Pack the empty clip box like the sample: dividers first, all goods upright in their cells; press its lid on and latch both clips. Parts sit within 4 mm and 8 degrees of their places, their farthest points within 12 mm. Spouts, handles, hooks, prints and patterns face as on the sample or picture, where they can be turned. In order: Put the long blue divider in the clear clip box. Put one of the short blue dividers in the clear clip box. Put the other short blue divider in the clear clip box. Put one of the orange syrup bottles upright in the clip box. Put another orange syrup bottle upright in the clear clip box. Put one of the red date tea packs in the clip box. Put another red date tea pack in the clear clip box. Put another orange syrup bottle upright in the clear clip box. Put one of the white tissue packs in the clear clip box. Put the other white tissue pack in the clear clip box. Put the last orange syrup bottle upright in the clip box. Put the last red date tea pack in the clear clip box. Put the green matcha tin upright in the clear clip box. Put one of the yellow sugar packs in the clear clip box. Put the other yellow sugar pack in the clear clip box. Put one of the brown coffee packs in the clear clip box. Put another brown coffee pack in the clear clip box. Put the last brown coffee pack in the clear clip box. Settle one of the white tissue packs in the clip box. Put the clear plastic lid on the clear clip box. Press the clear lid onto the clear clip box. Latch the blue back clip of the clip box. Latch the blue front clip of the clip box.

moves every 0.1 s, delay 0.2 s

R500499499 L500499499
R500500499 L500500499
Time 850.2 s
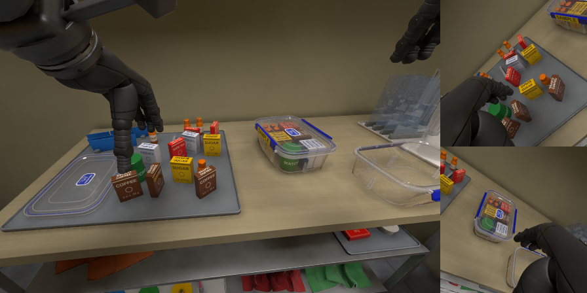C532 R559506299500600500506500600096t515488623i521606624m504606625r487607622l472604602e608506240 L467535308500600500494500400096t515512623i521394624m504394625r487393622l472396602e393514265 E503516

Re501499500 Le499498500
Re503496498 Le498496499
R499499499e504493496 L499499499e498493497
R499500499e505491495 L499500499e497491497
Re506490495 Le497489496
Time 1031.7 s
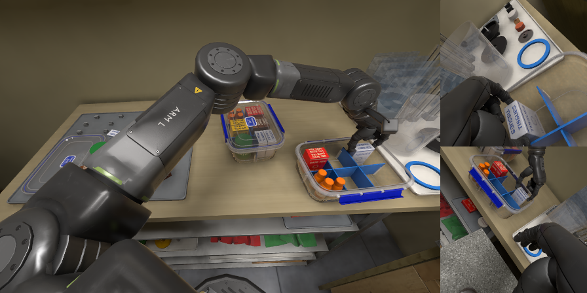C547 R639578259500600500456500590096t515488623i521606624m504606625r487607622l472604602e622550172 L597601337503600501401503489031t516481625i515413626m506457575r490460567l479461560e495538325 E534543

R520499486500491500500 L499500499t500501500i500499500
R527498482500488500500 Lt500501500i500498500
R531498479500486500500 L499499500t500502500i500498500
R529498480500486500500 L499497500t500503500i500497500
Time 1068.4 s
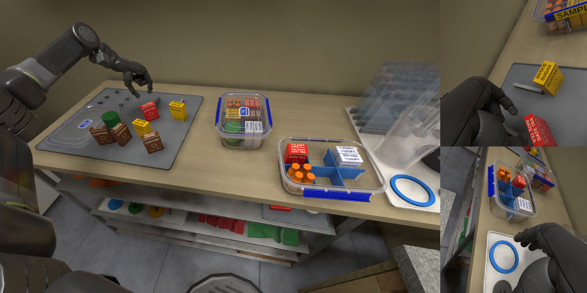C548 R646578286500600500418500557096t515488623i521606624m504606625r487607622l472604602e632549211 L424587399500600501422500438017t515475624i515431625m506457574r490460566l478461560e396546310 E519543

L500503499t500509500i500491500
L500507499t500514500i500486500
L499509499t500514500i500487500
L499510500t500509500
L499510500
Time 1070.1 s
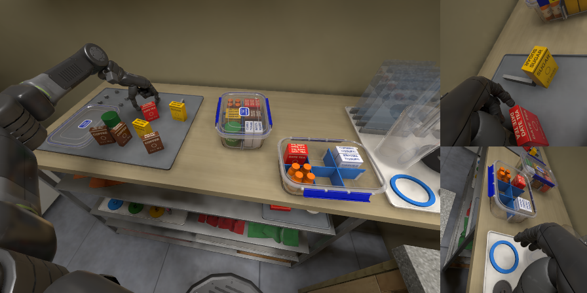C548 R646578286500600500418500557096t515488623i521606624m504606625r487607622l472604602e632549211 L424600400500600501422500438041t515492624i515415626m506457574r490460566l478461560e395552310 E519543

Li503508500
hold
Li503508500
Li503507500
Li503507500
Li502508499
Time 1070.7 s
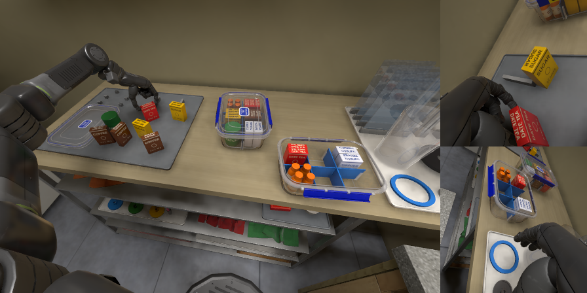C548 R646578286500600500418500557096t515488623i521606624m504606625r487607622l472604602e632549211 L424600400500600501422500438038t515492624i519423626m506457574r490460566l478461560e395552310 E519543

Li502508499
Li501508499
Li501507499
Li499506499
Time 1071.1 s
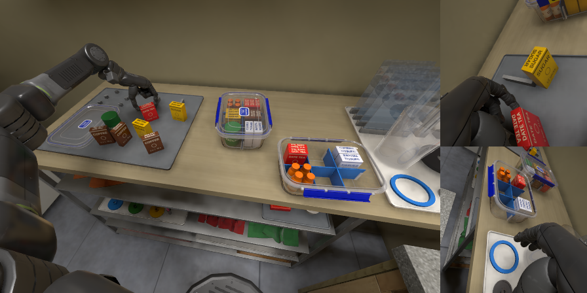C548 R646578286500600500418500557096t515488623i521606624m504606625r487607622l472604602e632549211 L424600400500600501422500438038t515495624i522428625m506457574r490460566l478461560e395552310 E519543

Li498504499
hold
hold
L499493499e500494500
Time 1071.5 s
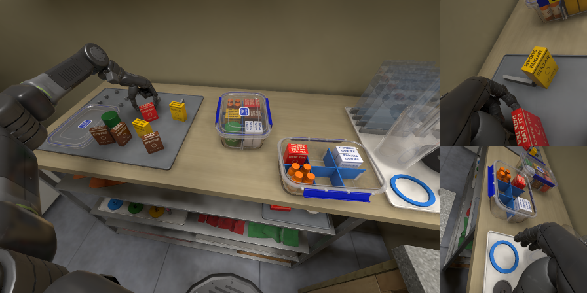C548 R646578286500600500418500557096t515488623i521606624m504606625r487607622l472604602e632549211 L424600400500600501422500438038t514496624i521429625m506457574r490460566l478461560e395552310 E519543

L499485499
L500471499
L500460499
L500452499
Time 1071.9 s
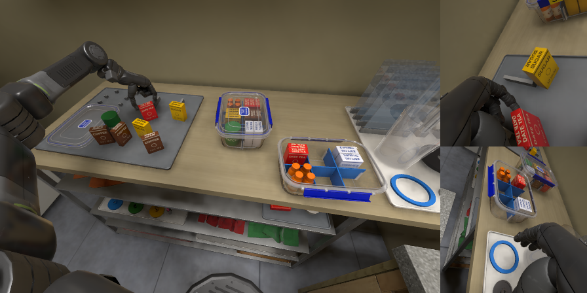C548 R646577286500600500418500557096t515488623i521606624m504606625r487607622l472604602e632549211 L424597399500600500422500438038t515496624i521429625m506457574r490460566l478461560e395549310 E519543

L502451498
L515456491499502500500
L531466483499504500500e497484496
L547479475500507500500
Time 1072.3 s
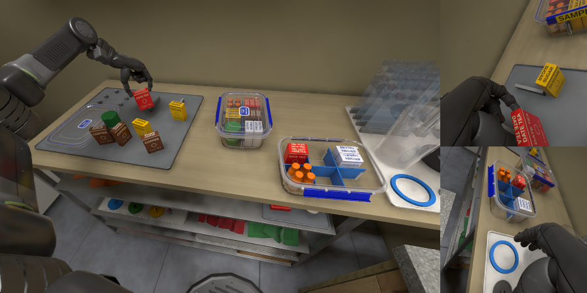C548 R646577286500600500418500557096t515488623i521606624m504606625r487607622l472604602e632549211 L424580399500600501422501438038t515496624i521429625m506457574r490460566l478461560e397543310 E519543

L556489470500508500500
L561496466500509500500
L563497466500509500500
L563498466500509500500e504496504
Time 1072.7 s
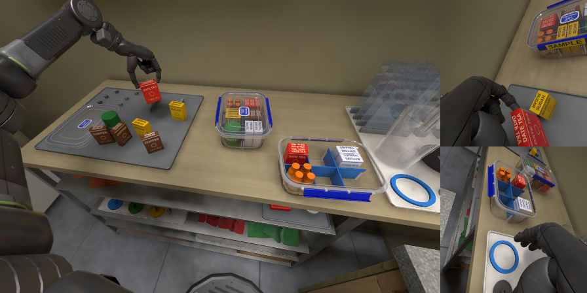C548 R646577286500600500418500557096t515488623i521606624m504606625r487607622l472604602e632549211 L442573390500600500417500445038t515496624i521429625m506457574r490460566l478461560e394541308 E519543

L563498466500509499500e509494507
L562498466500509499500e512493508
L562498466500510499500e516494511
L562498466500510500500e521493513
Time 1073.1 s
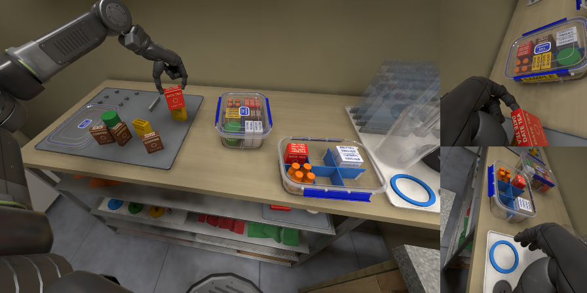C548 R646578286500600500418500557096t515488623i521606624m504606625r487607622l472604602e632549211 L465572377500600501411500455038t515496624i521429625m506457574r490460566l478461560e396539310 E519543

L562499466499509500500e525493515
L562499467499509500500e528492515
L562499467500509499500e532491516
L562499467500509499500
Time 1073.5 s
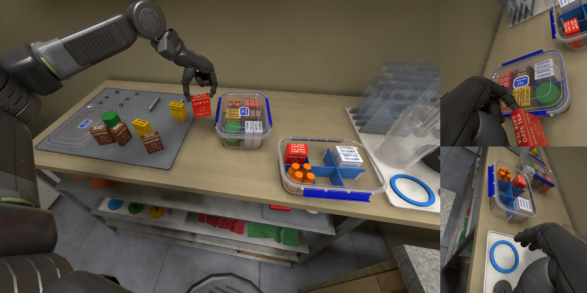C548 R646578286500600500418500557096t515488623i521606624m504606625r487607622l472604602e632549211 L489572365499600500406499466038t515496624i521429625m506457574r490460566l478461560e405536315 E519543

L562500466500509499500
L561500467500509500500
L560500467500509500500e546492512
L561500467500509499500e549490510
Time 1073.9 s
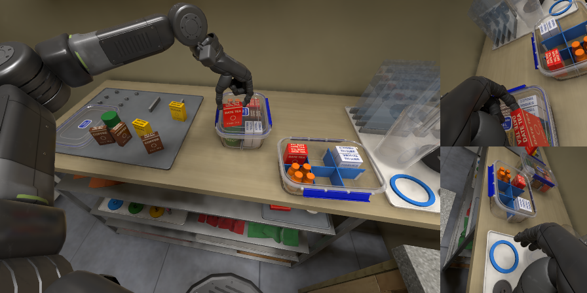C548 R646578286500600500418500557096t515488623i521606624m504606625r487607622l472604602e632549211 L513573352500600500403500478038t515496624i521429625m506457574r490460566l478461560e419534321 E519543

L561501467500509499500
L560501468500509499500
L557502468500508499500
L548507474500507499500e546501501
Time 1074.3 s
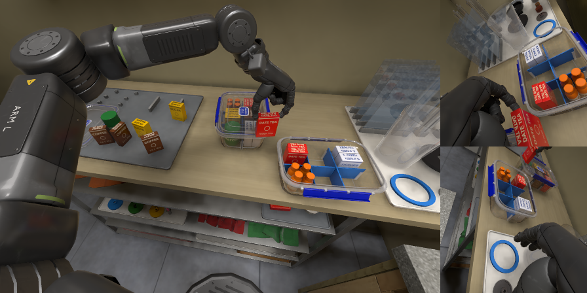C548 R646578285500600500418500557096t515488623i521606624m504606625r487607622l472604602e631549211 L536573340499600500401499489038t515496624i521429625m506457574r490460566l478461560e438531324 E519543

L536513479500505499500
L520517488500503500500
L507516495
L500510499
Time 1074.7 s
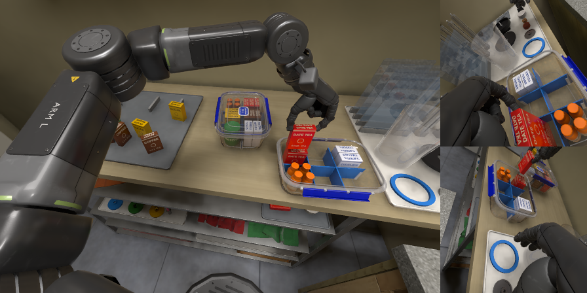C548 R646578286500600500418500557096t515488623i521606624m504606625r487607622l472604602e631549211 L553577331500600500400500498038t515496624i521429625m506457574r490460566l478461560e452532324 E519543

L498504500
L498500499501500499500
hold
hold
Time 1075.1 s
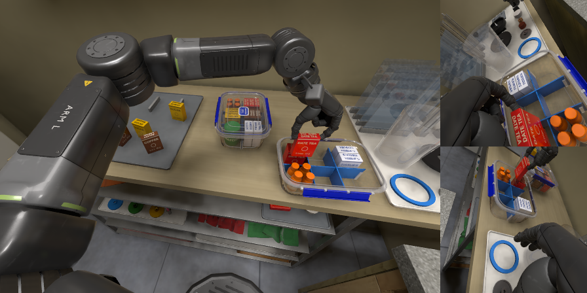C548 R646578286500600500418500557096t515488623i521606624m504606625r487607622l472604602e631549211 L555580330500600500400500498038t515496624i521429625m506457574r490460566l478461560e453534325 E519543

L499498500
L499499500
L498500499500501502500
L498503498
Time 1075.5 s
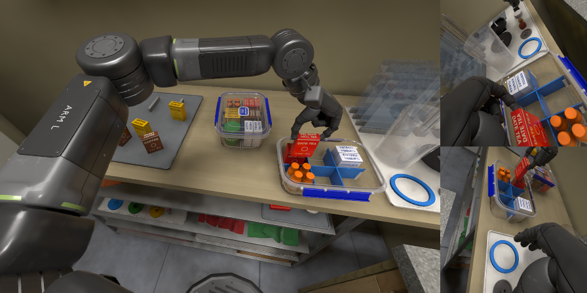C548 R646578286500600500418500557096t515488623i521606624m504606625r487607622l472604602e631549211 L555581330500600500400500498038t515496624i521429625m506457574r490460566l478461560e452534325 E519543

L498506498500501502500
L499511499500500501500
L499516500
L499521500
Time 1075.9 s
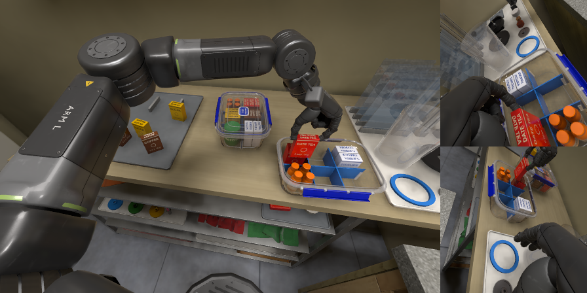C548 R646578286500600500418500557096t515488623i521606624m504606625r487607622l472604602e631549211 L554582330498600500400498499038t515496624i521429625m506457574r490460566l478461560e453535325 E519543

L498525500e502511502
L498528500e503511502
L499528500e502510501
L499525500e502511501
